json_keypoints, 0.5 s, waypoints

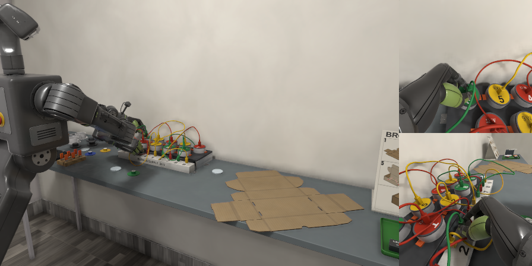R 578 -21 853, 70 -2 -71, 10 -99 13, 0, tips 17 37 124, 16 57 126, 7 45 63, -11 43 56, -22 42 51. L 725 69 898, 17 -64 -75, -97 -24 -1, 0, tips 17 -38 124, 16 -58 126, 6 -45 63, -10 -43 56, -22 -42 51. Base. Camera -522 -1027 1339, 83 49 -26, 51 -86 0
{"right": {"points": [494.1, -18.6, 938.0, 577.4, -11.2, 851.3, 579.3, -31.0, 853.8], "thumb": [17.1, 36.8, 124.1], "index": [16.2, 56.5, 126.2], "middle": [6.6, 45.3, 62.7], "ring": [-10.5, 42.7, 56.0], "little": [-22.1, 41.8, 51.0]}, "left": {"points": [704.7, 146.5, 987.9, 715.2, 66.9, 898.0, 734.6, 71.8, 898.2], "thumb": [16.6, -37.5, 123.9], "index": [16.0, -57.8, 125.6], "middle": [5.9, -45.1, 63.2], "ring": [-10.3, -42.8, 56.2], "little": [-21.9, -42.0, 51.2]}, "base": [0.0, 0.0, 0.000]}

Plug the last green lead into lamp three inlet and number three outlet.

{"right": {"points": [495.5, -20.6, 931.9, 578.0, -12.5, 844.6, 579.7, -32.3, 846.7], "thumb": [18.8, 69.2, 108.3], "index": [23.0, 20.9, 107.0], "middle": [6.6, 45.4, 62.7], "ring": [-10.7, 42.9, 55.6], "little": [-21.3, 41.0, 51.8]}, "left": {"points": [704.8, 144.9, 983.1, 714.6, 65.7, 892.9, 734.0, 70.6, 892.9], "thumb": [19.5, -65.3, 111.1], "index": [21.6, -28.6, 111.4], "middle": [5.8, -45.2, 63.4], "ring": [-10.6, -42.3, 55.7], "little": [-21.5, -42.0, 51.2]}}
